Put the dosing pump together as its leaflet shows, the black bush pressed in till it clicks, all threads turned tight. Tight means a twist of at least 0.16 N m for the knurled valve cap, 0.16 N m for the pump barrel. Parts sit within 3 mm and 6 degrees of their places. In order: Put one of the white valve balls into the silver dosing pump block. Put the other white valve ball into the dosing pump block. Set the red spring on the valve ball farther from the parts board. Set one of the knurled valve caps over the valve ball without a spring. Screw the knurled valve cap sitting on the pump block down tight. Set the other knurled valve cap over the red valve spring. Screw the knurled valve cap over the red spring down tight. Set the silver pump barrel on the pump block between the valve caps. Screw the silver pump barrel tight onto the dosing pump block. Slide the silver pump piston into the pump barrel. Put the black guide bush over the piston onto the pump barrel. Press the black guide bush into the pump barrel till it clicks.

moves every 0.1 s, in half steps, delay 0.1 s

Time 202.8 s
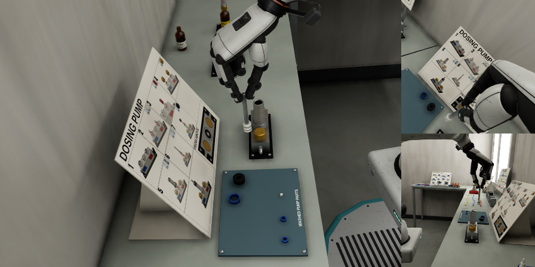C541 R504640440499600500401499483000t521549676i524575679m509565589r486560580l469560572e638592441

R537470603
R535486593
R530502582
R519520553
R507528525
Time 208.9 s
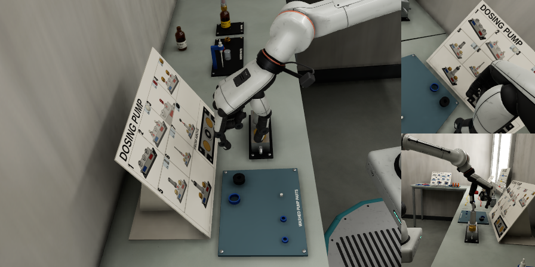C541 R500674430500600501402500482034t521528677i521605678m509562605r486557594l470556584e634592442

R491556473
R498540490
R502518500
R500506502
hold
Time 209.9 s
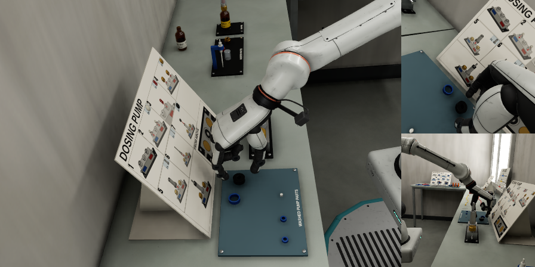C541 R497690423500600500402500482029t521531677i522602678m509562605r486557594l469555584e626591442

Rt500504500i500495500
R500502502t500504500i500495500
R500498502t500504500i500495500
Rt500504500i500495500
Rt500504500i500495500
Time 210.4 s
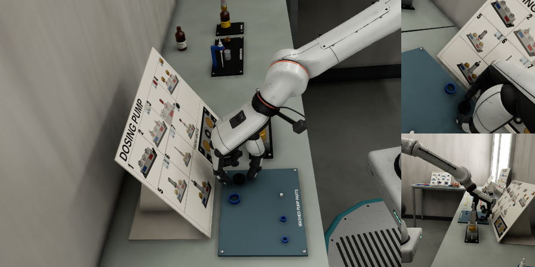C541 R497693423500600500401500483021t522536677i522596678m509562605r486557594l469555584e625591442

Rt500504500i500495500
Rt500505500i500494500
Rt500505500i500494500
Rt500501499i500498499
Rt501506498i501493498m500500498r500500498l501501499
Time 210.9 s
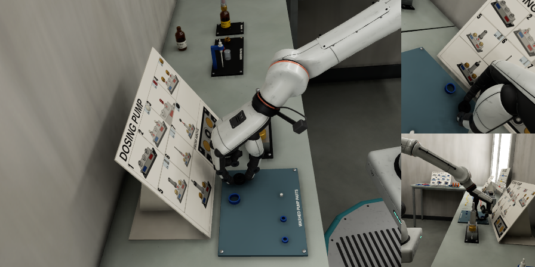C541 R497693423500600500401500483012t522541677i522589679m509562605r486557594l469555584e625591442

Rt501512497i502488496m500499495r500500496l501501496
Rt501516496i502486496r500500496
Rm500500495r500500496l501501496
Ri502486496m500500495r500500496l501501497
R502496500r500501496l501501497
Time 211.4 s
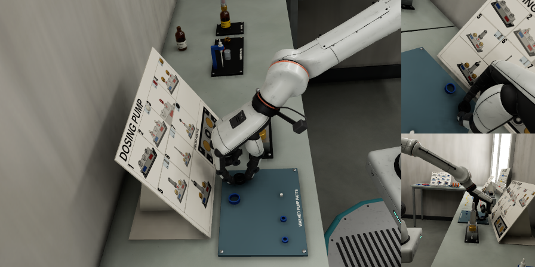C541 R497693423500600500401500483010t521542676i522587678m509561600r486557589l470556580e625591442

R502480502m500500496r500501496l500501497
R504458507t502515496m500500496r500501496l500501497
R509434523
R516420538m500500496r500501496l500501497
R522414551
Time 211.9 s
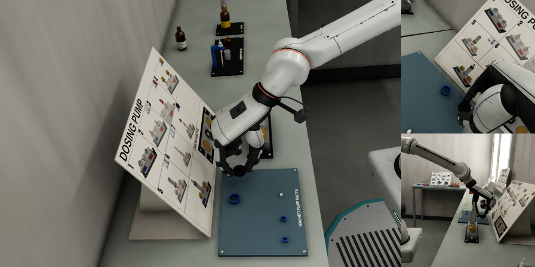C541 R498683426499600500401499483010t521543676i522587678m509562593r486558583l470558575e631591442

R526416560m500501497r499501497l500501498
R527420566
R528420570m500502498r499502499
R531424573
R531430575
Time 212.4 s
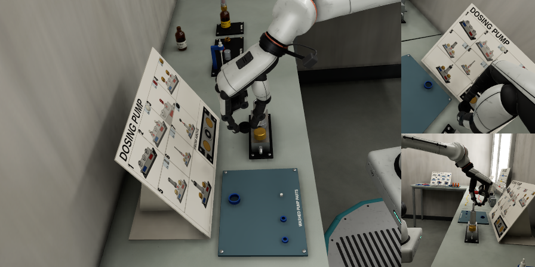C541 R505661443499600499401499483011t521543676i522587678m509563589r485560580l469559572e640593439

R532438577
R532444579
R528464572504498497500
R522486559
R514510538502500498500
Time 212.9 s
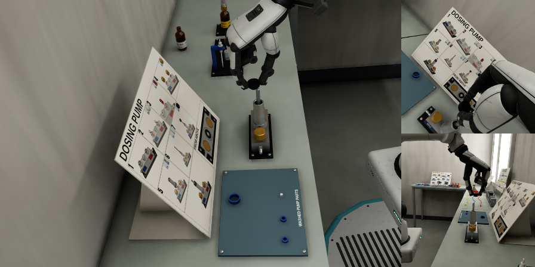C541 R512648461499600500402499483012t521543676i522587678m509564589r485561580l469559572e641593435

R506522519
R503518506
hold
hold
hold
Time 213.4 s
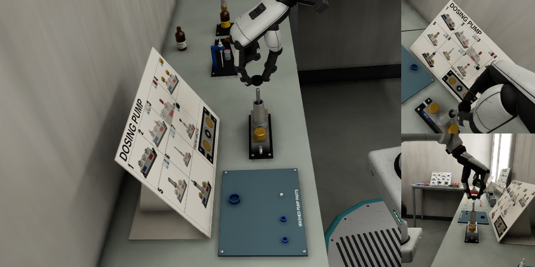C541 R514651466500600500402500483012t521543676i522587678m509564589r485561580l469559572e640593435

R500500500
R502504500
R504508499t503515496
R502508500
R502508500
R500510500
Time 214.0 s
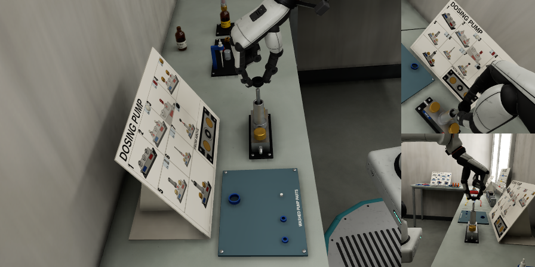C541 R514652466500600500402500483012t522543676i522588678m509564589r485561580l469559572e641593434

R500510500
R500508500
R500508500
R500510500
R502510500
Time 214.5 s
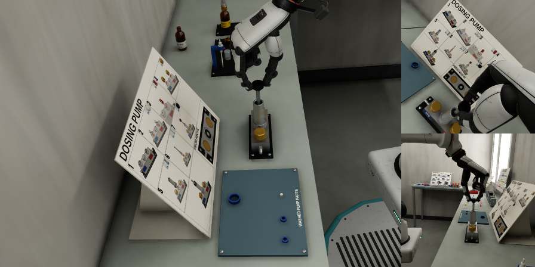C541 R514655466500600500402500483012t522543676i522588678m509564589r485561580l469559572e641593434

hold
R500500502
hold
hold
R500510500
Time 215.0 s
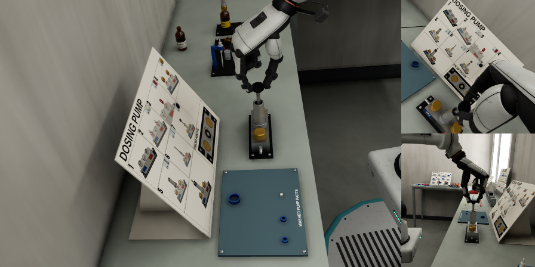C541 R514656466500600500402500483012t522543676i522588678m509564589r485561580l469559572e641593434

R500522500
R500532500
R502534500
R502528500
R500522500
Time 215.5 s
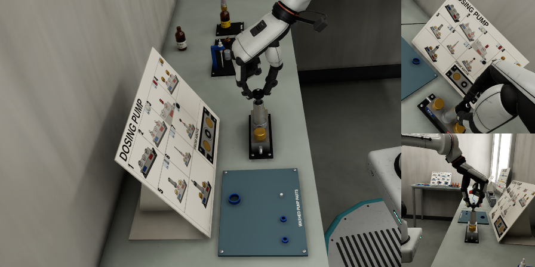C541 R514662466500600500402500483012t522543676i522588678m509564589r485561580l469559572e641593434

R500516500
R500512500
R502510500
R502512500
R502512500
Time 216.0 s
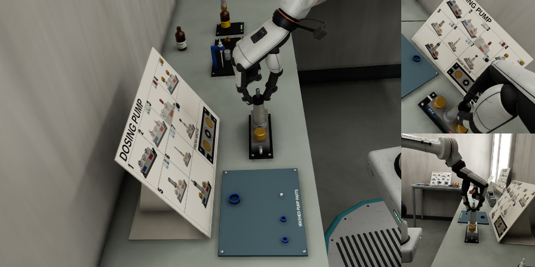C541 R514666466499600500402500483011t522543676i522588678m509564589r485561580l469559572e641593434

hold
hold
R500502500t501507499i501492498
R500498500t500499500i500499500
Ri500501500
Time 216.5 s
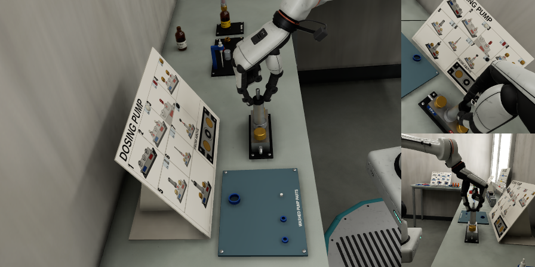C541 R514666466500600500402500483012t522543676i522588678m509564589r485561580l469559572e640593434

Rt500499500i500502500
Rt500499500i500502500
R500496500t501498500i500503500
R500486500t500494500i499507500m500498506r500499502l501498503
R502478500m500499506r500497509l500498504
R502474500t499498500m499499511r500499507l501497508
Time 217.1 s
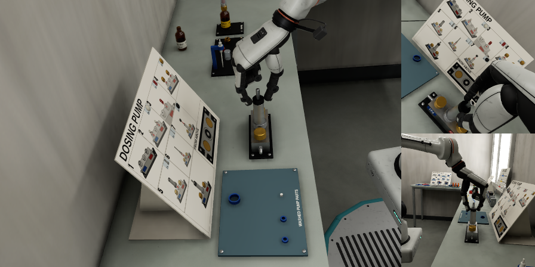C541 R514665466500600500402500483020t522537676i522595678m509562592r485560581l469558574e641593434

R500476500m499500507r500499504l500499505
R500484500m500501506r500500503l500500504
R500496500500500498500m500500503r500500503l501500502
Rm500500503r500500503l501500502
Rm500500503r500500503l501500502
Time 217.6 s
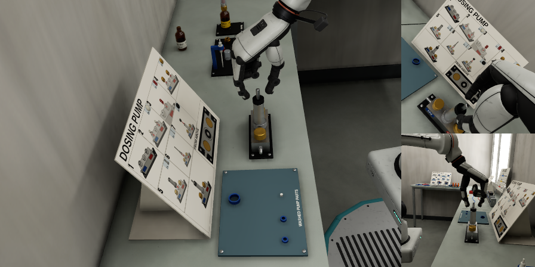C541 R514661466500600500402500483022t521536676i521598679m509562602r486558590l469556582e640593435

Rt500502500i500495499m500500503r500499504l501499503
Rt500504500i500493499
Rt500504500i500494500
Rt500504500i500496500
Rt500504500i500496500
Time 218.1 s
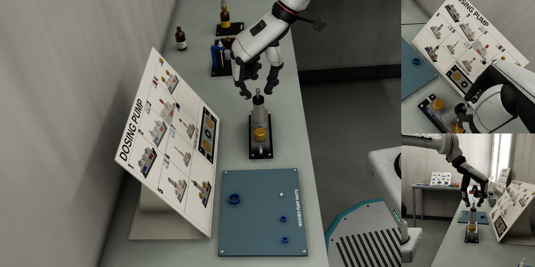C541 R514661466501600500402501483016t521540676i522592678m509562605r486557594l470555585e640593435

Rt500504500i500495500
Rt500504500i500495500
Rt500504500i501495500
Rt500504500i501495500
Rt500504500i501495500
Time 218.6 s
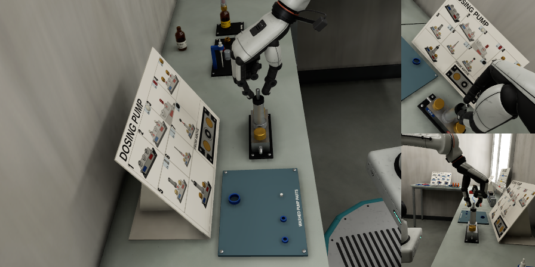C541 R514661466501600500402501483007t522546676i522585678m509562605r486557594l470555585e640593435

Rt500504500i500495500
Rt500504500i500495500
Rt499504500i500495500
Rt499500500i500499500
Rt500503499i501495498m500500499r500500499l500500499
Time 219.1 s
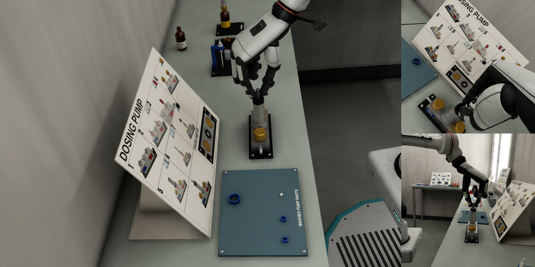C541 R514661466501600500402501483000t521551677i523579679m509562605r486557594l470555585e640593435

Rt501507498i501492497m500500496r500500496l501500496
Rt502510497i502490497m500500495
R500504502m500500495r500500496l501501496
R500510502t501510497m500500496r500500496l501501496
R502516500i501490496m500500496r500501496
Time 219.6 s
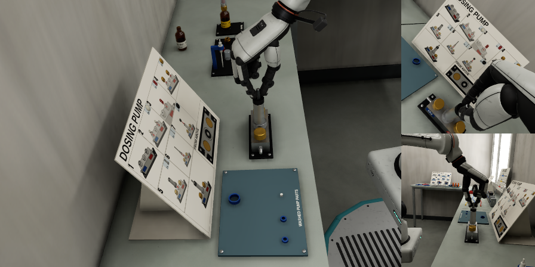C541 R514661466500600500402500483000t522552676i523578678m509562600r486557590l470556581e640593435

R502520500m500500496r500501496l501501497
R500520502500500500500i501491497m500500496r500501496l500501497
R501524504m500500496r500501496l500501497
R503528506m500500496r500501496l500501497
R503534506m500501496l500501497
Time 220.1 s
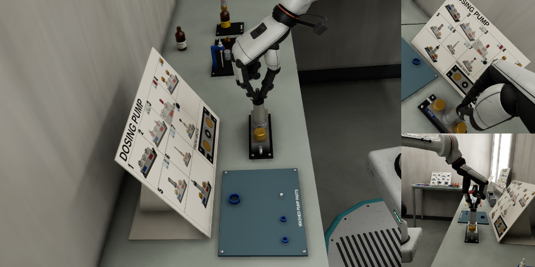C541 R514663465499600500401499483000t523552676i523576677m509562594r486558583l470558575e641593434

Rr499502498l500501498
hold
hold
R503516506t500505499i501496499
R503500506t500501500i500500501r500499500
R503498504t500499500i500501500
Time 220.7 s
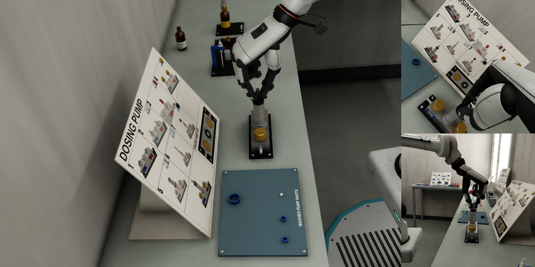C541 R514663465499600499402499483000t523552676i523576678m509563590r486560580l469559573e641593434

R503496504t500498500i500501499
R501480504t500497500i500501499
R500458502t500496500i500501499
R504432501t499492500i498510500m500499506r500499505l501498505
R510414498t499487500i498519499l500498504
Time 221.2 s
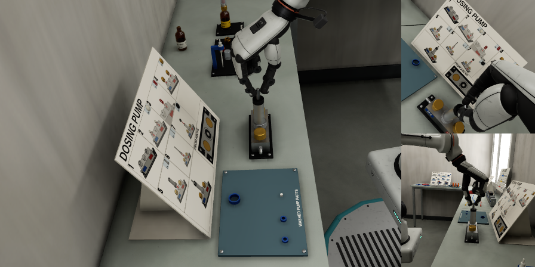C541 R514656466500600500401500483002t523547677i523579677m509563590r486559581l469559573e641593434

R532416496t499484500i498521500m500497507l501497505
R553428492t499483500i499519500m500499508r500499507l501499506
R561452490t500483500i500516501m499500507
R541478492t500489500m499501506r500500506l500500505
Rt500495500r500500503
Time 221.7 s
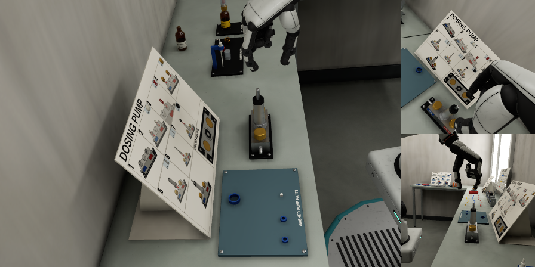C541 R524638464499600500401499483037t521525677i521607678m509561602r486557590l470556581e647595430

R500502500i500501500r500500502
Rl501500501
Rm500500501
hold
hold
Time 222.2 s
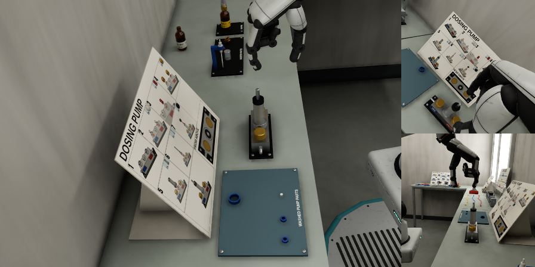C541 R526638464500600500401500483045t521520677i521612678m508561605r486557593l470555584e648595430

hold
hold
hold
hold
hold
